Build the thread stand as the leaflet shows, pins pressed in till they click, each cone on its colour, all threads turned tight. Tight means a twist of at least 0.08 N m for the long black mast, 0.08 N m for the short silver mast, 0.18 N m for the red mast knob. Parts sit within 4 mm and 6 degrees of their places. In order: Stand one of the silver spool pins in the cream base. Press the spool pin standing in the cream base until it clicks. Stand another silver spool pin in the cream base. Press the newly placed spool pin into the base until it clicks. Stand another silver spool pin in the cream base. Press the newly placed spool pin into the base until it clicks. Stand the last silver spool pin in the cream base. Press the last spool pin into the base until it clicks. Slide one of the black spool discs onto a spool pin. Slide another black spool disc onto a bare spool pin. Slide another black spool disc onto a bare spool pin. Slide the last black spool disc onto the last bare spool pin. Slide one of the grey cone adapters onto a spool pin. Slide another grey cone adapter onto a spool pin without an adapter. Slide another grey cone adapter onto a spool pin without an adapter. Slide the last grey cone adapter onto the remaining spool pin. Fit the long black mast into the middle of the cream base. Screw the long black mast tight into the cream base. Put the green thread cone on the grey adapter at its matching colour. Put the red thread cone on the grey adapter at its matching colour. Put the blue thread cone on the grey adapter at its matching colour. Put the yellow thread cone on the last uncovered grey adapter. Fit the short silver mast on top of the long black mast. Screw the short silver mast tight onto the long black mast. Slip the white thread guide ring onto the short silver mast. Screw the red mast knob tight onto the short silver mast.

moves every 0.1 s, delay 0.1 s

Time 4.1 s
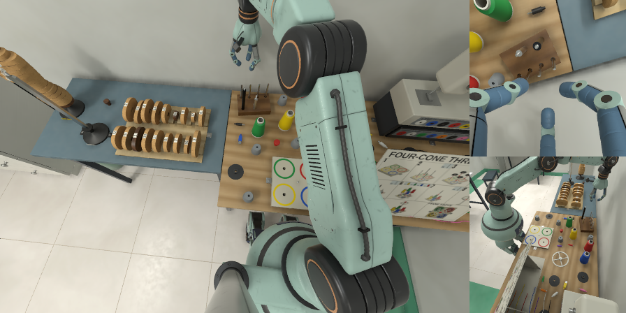C569 R512628392501600499442501581036t500468647i520512647m480512647e534555308

R495550506t500504498i493496497m507496497
R498539502t500517492i476486486m524486486
R499526501t500505498i494496497m506496497
R500514500t500517493i484490489m516490489
Rt500495505i511508506m489508506
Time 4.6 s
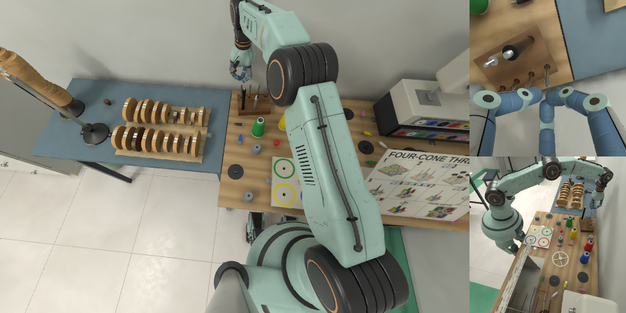C569 R510649394500600499442501581003t500485642i507503641m493503641e531567313

hold
Rt500492505i511508506
R500501500
R501510500
R501521499
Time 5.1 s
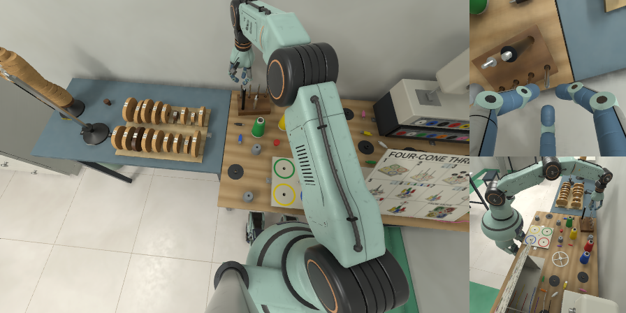C569 R510651394500600500442500581023t500480647i517510647m483510647e531567313

R501529499
R500532500t500502500i499499500m501499500
R500528500t500505498i494497497m505497497
R500521500t500504500i497498500m503498500
R500511500t500505498i493496497m507496497
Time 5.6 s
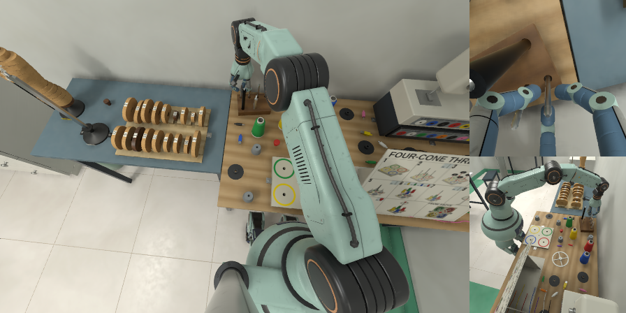C569 R511664394500600499442501581018t500483646i514508646m485509645e531573314

Rt500500501i500500501m500500501
Rt500504498i495497497m505497497
Rt500502501i499500502m501499502
Rt500503501i498499502
Rt500502501m500500502
Rt500504500i496498500m503498500
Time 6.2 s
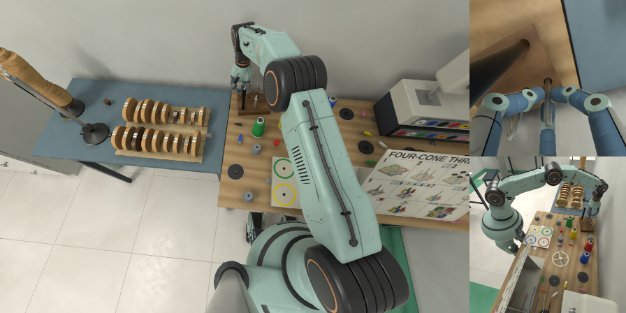C569 R511666394500600500442500581009t500487646i511506646m489506646e531575315

Rt500505500i495497500m504498500
Rt500503500i497498499m504498500
Rt500503498i495497497m505497497
Rt500508495i488493492m512493492
Rt500514491i481489486m518490487
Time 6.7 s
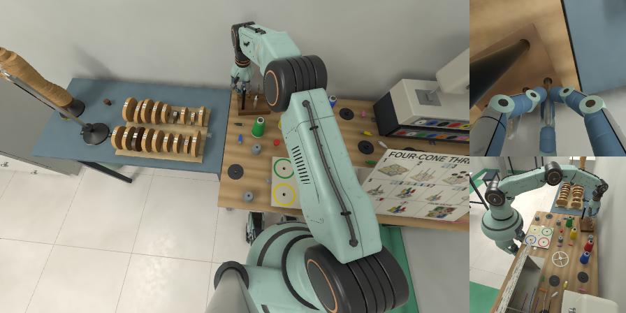C569 R511666394500600500442500581005t500490647i509505647m491505647e531575315

hold
hold
hold
R500490500i483489488
R500479500
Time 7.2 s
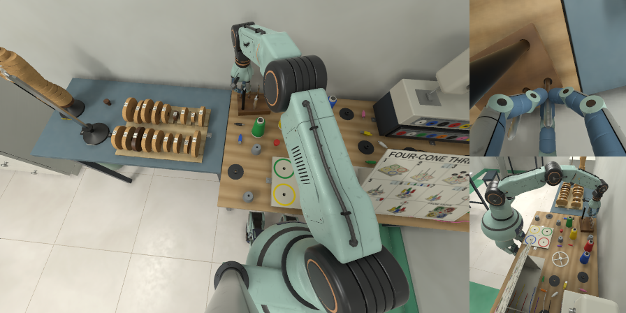C569 R511666394500600500442500581002t500491646i507505646m492504646e531575315

R500469500
R500463499
R502454497
R507448491
R517455478
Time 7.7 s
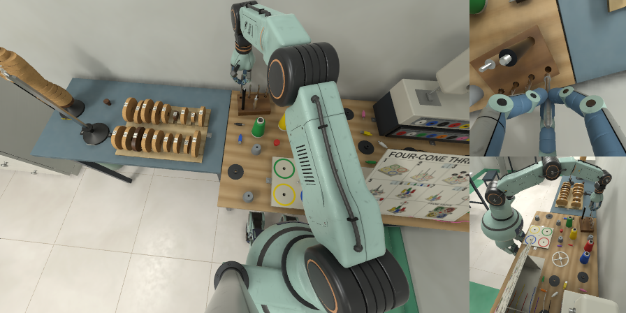C569 R511649393500600500442500581002t500491646i508505646m492504646e532565312

R528468465500500500500
R534483457
R536493454
R536502454
R537507453
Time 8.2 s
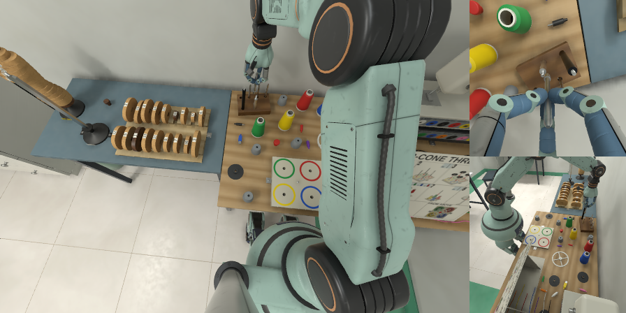C569 R527634373500600501442499581002t500491646i508505646m492504646e543532294

R536511453499499500500
R536514454
R536515454
R535516455
R535517454
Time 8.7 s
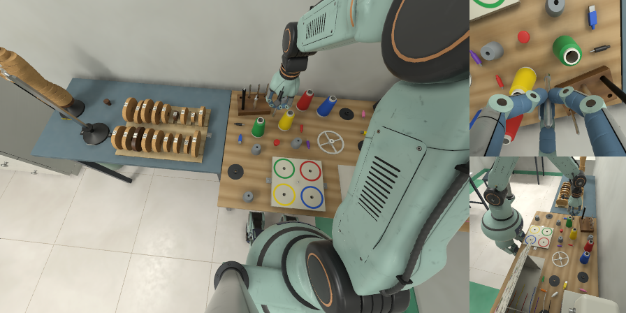C569 R544640350499600501441499581002t500491646i508505646m492504646e550522283

R534517455499499499500
R534517455
R535517455
R535517456
R535518456500499500500
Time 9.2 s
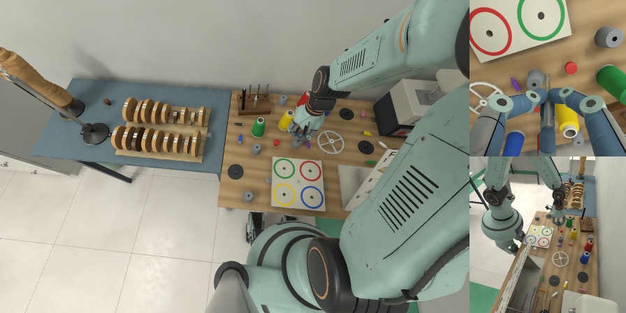C569 R563649325500600500440500580002t500491646i508505646m492504646e557516274

R533517458
R531515460
R524512468
R517508479
R509504489
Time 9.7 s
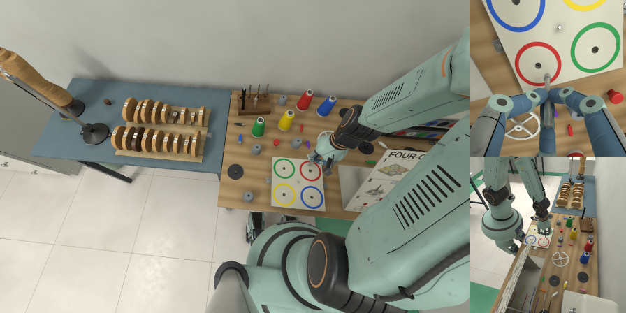C569 R580659302499600501439499580002t500491646i508505646m492504646e566516272

hold
hold
hold
R500501500
R500504500i484488488m518491488
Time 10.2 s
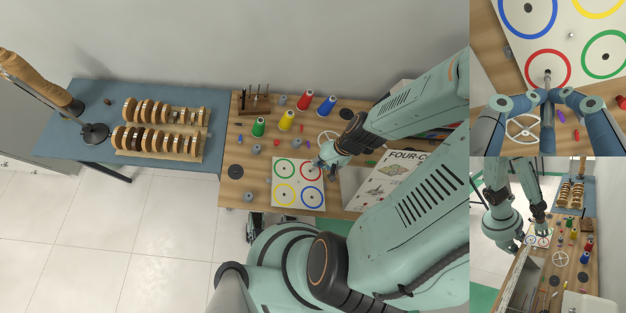C569 R581659300500600500439500580002t500491646i508505646m492504646e567516272

R499505499
R499506499
R500505499
R500505500
R500505500
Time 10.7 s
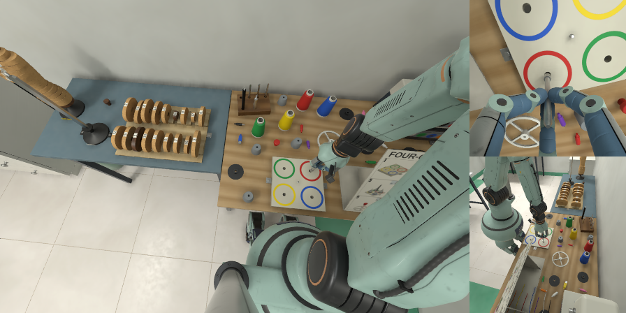C569 R581662300500600500439500580002t500491646i508504646m492504646e568517274

R500504500
R500504500
R500504500
R500505500
R500505500
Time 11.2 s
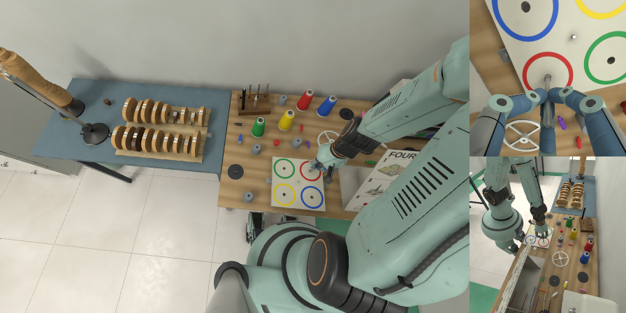C569 R581664300500600500440500580002t500491646i508504646m492504646e569519276

R500505500
R500506500
hold
hold
R500501501
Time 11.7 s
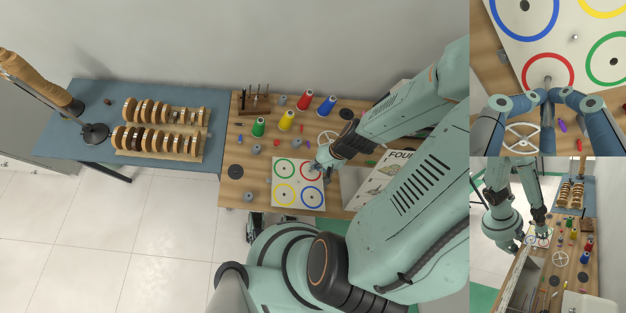C569 R581666300500600501439500580002t500491646i508504646m492504646e569520278

R500499502t500510495i488492492m513494492
Rt500503499i496497498m505498498
Rt500499500i501500500m499500500
Rt500497500i502501500m497501500
Rt500497499i503502499m497502499
hold
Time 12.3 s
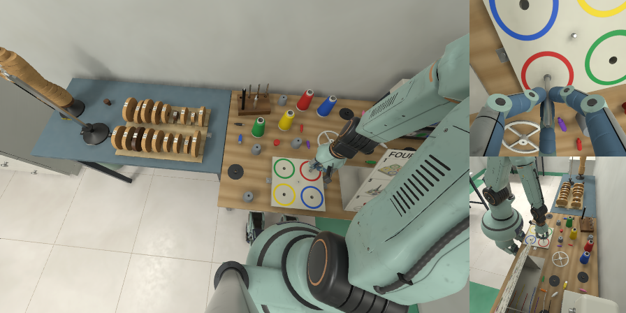C569 R581666300500600500439500580007t500488646i510505646m490505646e569520278

Ri501501500m499501500
Rt500499501i502501501m499501501
R500499500t500499501m499501501
R500493500t500499501m499501501
R500485500t500499500i501501500
R500479500t500499500
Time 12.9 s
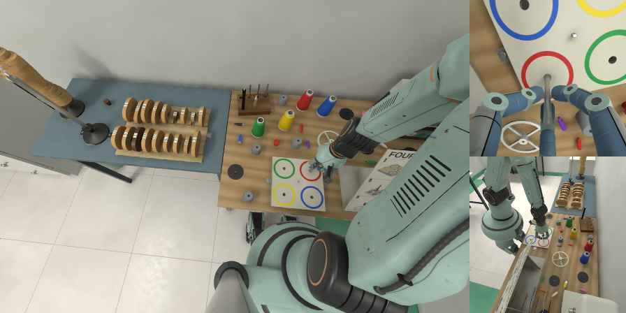C569 R581664300500600500439500580012t500486646i513507646m488507646e568518275

R500476500t500501500i499500500m501500500
R500479500t500504499i495497498m505497498
R500484500t500503500i497498500m502499500
R500491500t500503499i495497498m505497498
Rt500499501i501501501m499501501
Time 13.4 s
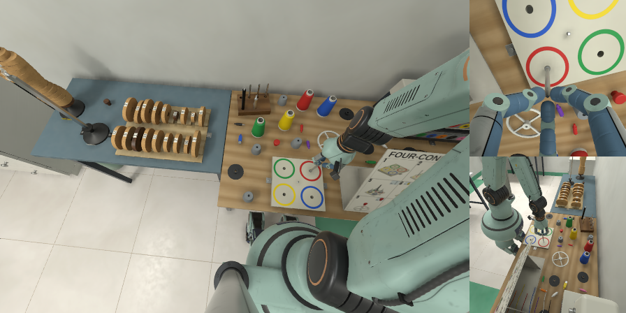C569 R581654300500600501439500580007t500488646i510506646m490506646e565513266

Rt500504498i495497497m505497497
Rt500503501i498499501m502499501
hold
Rt500502501m501499502
Rt500505500i497498500m503498500
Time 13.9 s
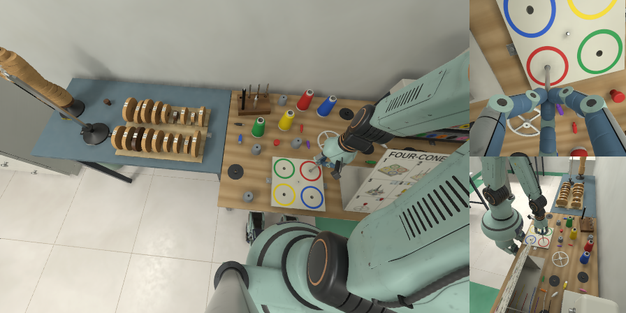C569 R581653300500600500439500580002t500491647i508504646m493504646e564512266

Rt500502499i498499499m502499499
R500503500t500507496i492495495m508495495
R500506500t500505497i494497497m506496497
R500508500
R500508500t500503499m504498498
R499510500t500505498i494497497m506497497
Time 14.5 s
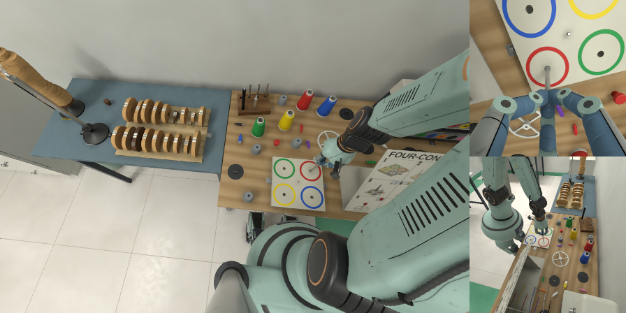C569 R581655300500600500439500580000t500494646i505503646m495503646e565513267

R499512499
R500511500i494496497
R500512499
hold
hold
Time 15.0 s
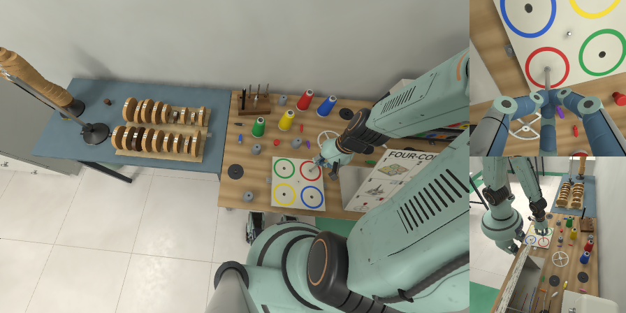C569 R581656301500600501440499580000t500495645i505503646m495503646e566514269

hold
R499498501t500502499i497498498m503498498
R497485504499499500500t500501500i499500500m501500500
R489475517499497500500t500496500i504502500m496502500
R479471531500496500500t500489500i509505500m491505500
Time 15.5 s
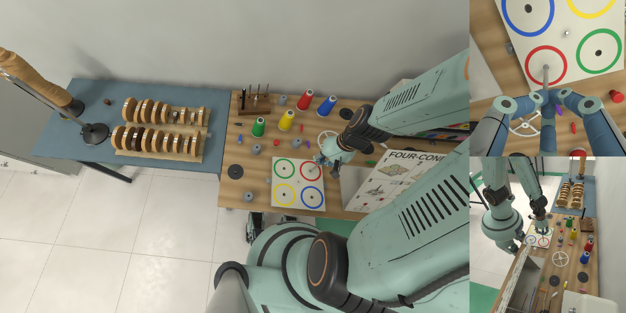C569 R579650303500600500438500579000t500493646i507504646m494505647e563512265

R472479542500495500500t500489500m491504500
R469491547500494500500
R468497550500494500500
R468498548500494501500i502501501
R467499548500494501500
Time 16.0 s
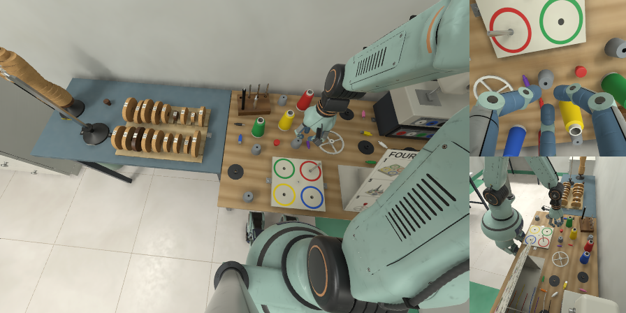C569 R565644325501600499431501573018t500483646i514509646m485509646e558514270

R467499549501494501500
R468499548501495501500
R468498549501495500500
R468499549501494500500
R468499549501494501500
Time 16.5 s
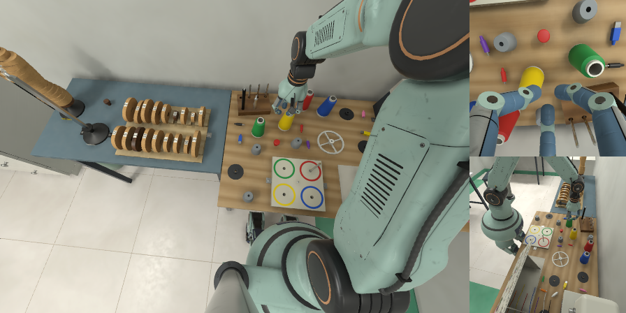C569 R548643352501600500424501565019t500483646i515509647m485509647e552523285

R468499548500495501500
R468499548500495500500
R468499548501495500500
R468500548501496501500
R471504546
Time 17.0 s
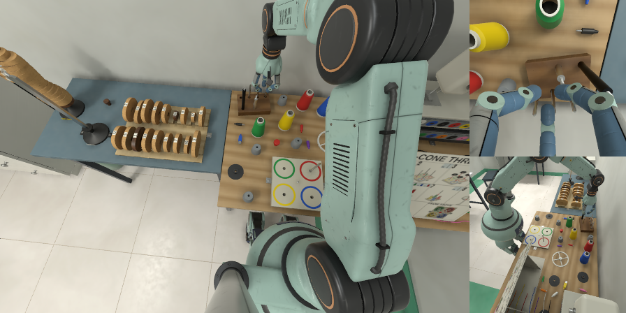C569 R530642379500600499418501557019t500483646i515509647m485509647e544540301

R474510541
R481516529
R489518516
R496511507
hold
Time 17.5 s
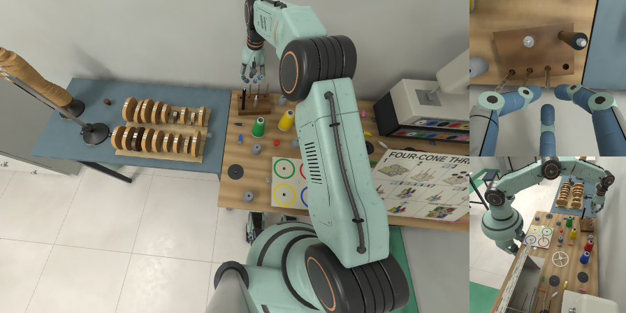C569 R520649394500600499417501556019t500483646i515509647m485509647e537563312

R501500500501500500500
hold
hold
hold
hold
R500509500
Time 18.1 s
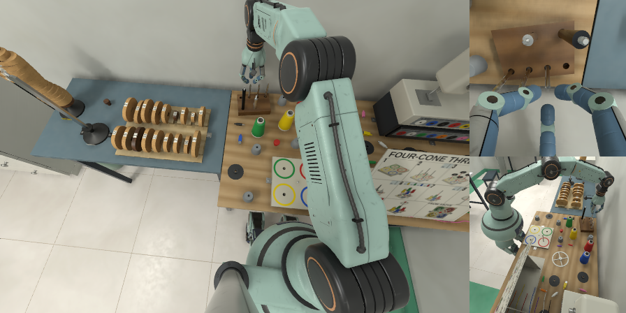C569 R521650395500600500417500556019t500483646i515509647m485509647e537564313

R500520500
R500530500
R500532500i499499500
R500528500t500503499i494496498m505497498
R500521500t500501501i498499500m501499500
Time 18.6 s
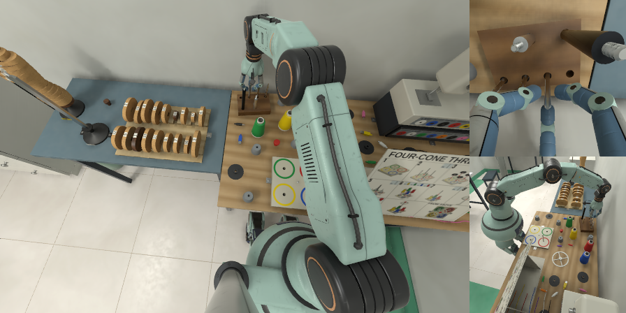C569 R521662394500600499417500556019t500483646i515509647m485509647e536569314

R500511500t500504499i493496497m507496497
Rt500499501i501501501m499501501
Rt500500501i502501501
Rt500503501i498499502m501499502
Rt500505500i497498500
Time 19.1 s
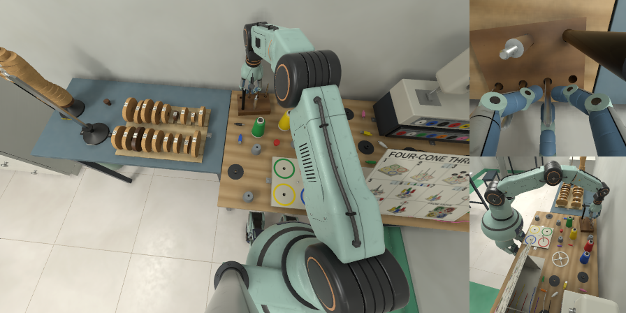C569 R521666395500600500417500556014t500484647i512507646m487507646e536572315

Rt500506500i495497500m504497500
Rt500506500i495497500m505497500
Rt500503500i497498500m505497500
Rt500504498i495497497m505497497
Rt500509494i488493491m512493491
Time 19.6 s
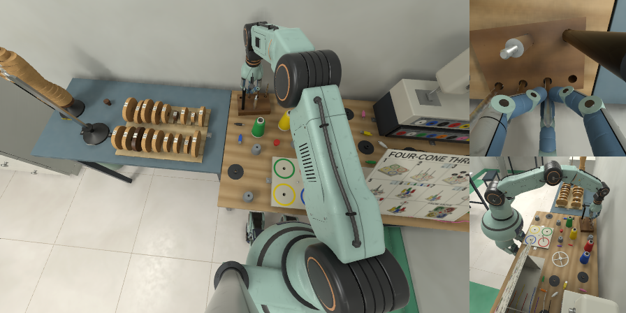C569 R521666395500600500417500556005t500490648i509505648m491505648e536572315

Rt500515491i481489486m518490486
Rt500511494i486492491m513493491
hold
hold
R500490500
R500479500
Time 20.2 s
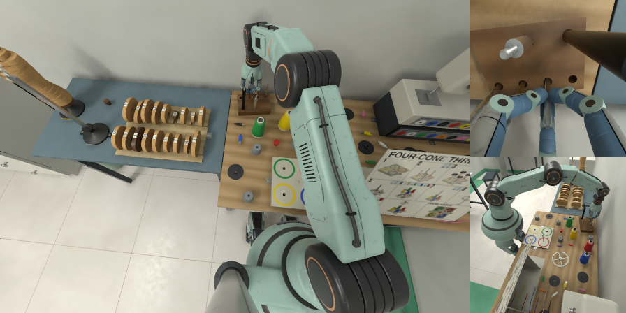C569 R521666394500600500417500556002t500491646i508505646m491505646e536572315

R500470500
R503467497
R513467488t500511494i485491490m515492491
R524473477t500513493i483490489m516491490
R533485466t500514492i482489487m518490488
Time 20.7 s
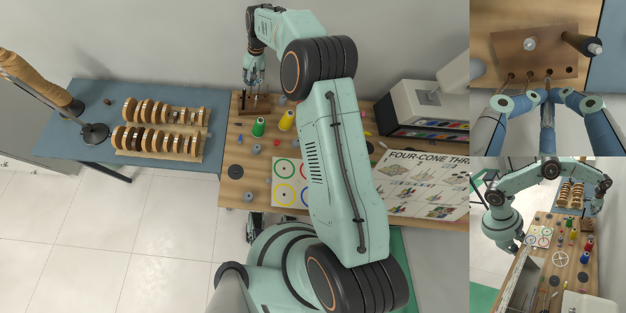C569 R523652392500600500417500556002t500491646i508505646m492505646e538561311

R537498458
R535504454500499500500
R533505452
R531505449499499499500
R528505448
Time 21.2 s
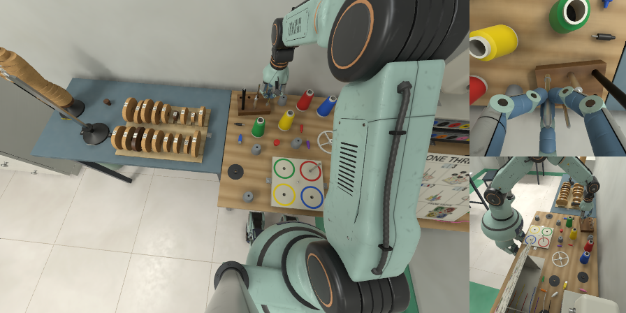C569 R541649370499600501417499556002t500491646i507504646m492505646e548537298

R524505446499499500500
R520505445499498500500
R516506444
R512507443
R509508442499499500500
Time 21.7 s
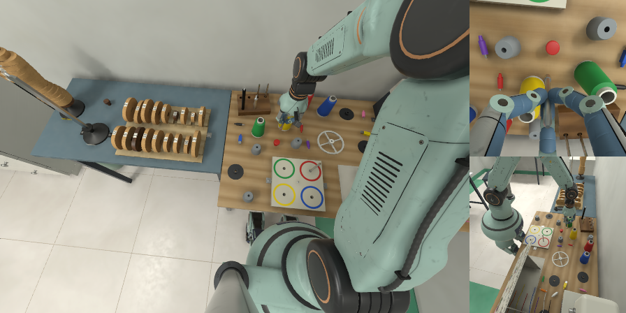C569 R552652341500600501415499553002t500491646i507504646m492505646e553523285

R506509442
R503510444499499500500
R500510449
R498508460499499499500
R498506472
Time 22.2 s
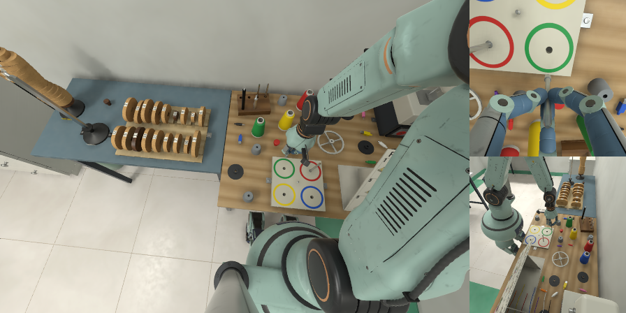C569 R554658308500600501415500552002t500491646i507504646m492505646e554515273

R498503486
hold
hold
hold
R500502500
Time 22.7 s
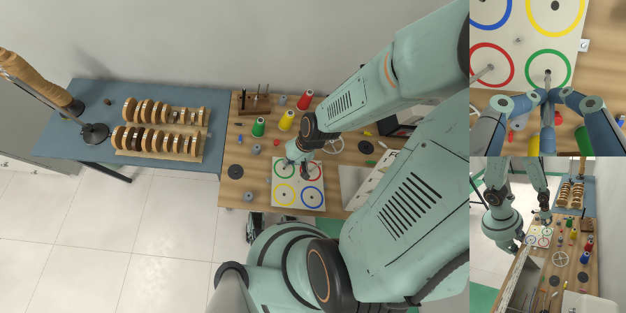C569 R554659303500600500414500552002t500491646i507504646m492505646e554515272

R500504499
R500505499
R500505499
R500505499
R500505500
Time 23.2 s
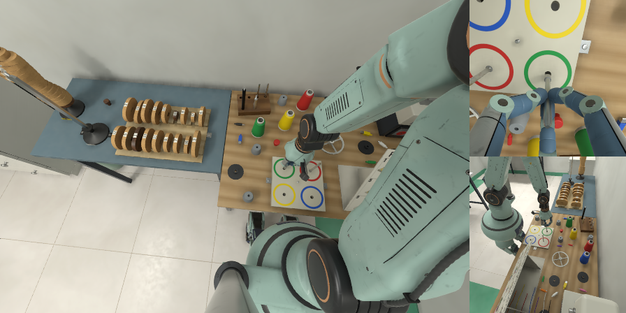C569 R554661303500600500414500552002t500491646i507504646m492505646e554516275

R500505500
R500505500
R500505500
R500504500
R500504500
